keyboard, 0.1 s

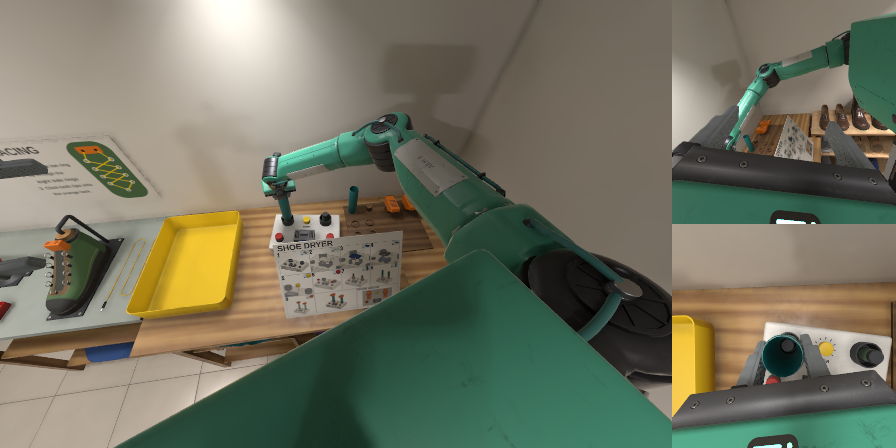R -214 637 638, -12 90 41, 96 0 28, 41. L -351 194 165, 93 11 36, 30 37 -88, 110. Base. Head -27 52. Camera 856, 0 79 61, 100 0 0

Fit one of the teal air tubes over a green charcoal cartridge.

R> f9 x4
